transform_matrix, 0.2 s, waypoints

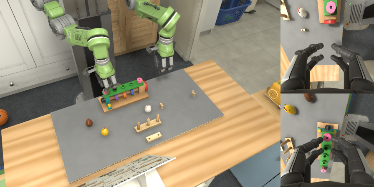R 451 -76 140, -1 5 -100, -99 -14 0, 19, tips 18 -18 147, 18 18 147, -18 18 146, -18 -18 147. L 465 200 165, 0 0 -100, -100 7 0, 20, tips 18 18 146, 18 -18 147, -18 -18 146, -18 18 147. Base. Camera 1131 -249 869, -59 30 -75, 43 90 2
right matrix: 0.137 -0.990 -0.011 0.451 -0.989 -0.138 0.050 -0.076 -0.051 0.004 -0.999 0.140; gripper: 0.019; thumb: 0.018 -0.018 0.147; index: 0.018 0.018 0.147; middle: -0.018 0.018 0.146; ring: -0.018 -0.018 0.147
left matrix: -0.067 -0.998 -0.002 0.465 -0.998 0.067 -0.001 0.200 0.001 0.002 -1.000 0.165; gripper: 0.020; thumb: 0.018 0.018 0.146; index: 0.018 -0.018 0.147; middle: -0.018 -0.018 0.146; ring: -0.018 0.018 0.147
base: 0.000 0.000 0.000

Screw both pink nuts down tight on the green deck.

right matrix: 0.408 -0.913 -0.002 0.450 -0.913 -0.408 0.002 -0.089 -0.003 0.001 -1.000 0.131
left matrix: 0.392 -0.920 -0.001 0.460 -0.920 -0.392 0.001 0.165 -0.002 0.000 -1.000 0.158; middle: -0.018 -0.018 0.147
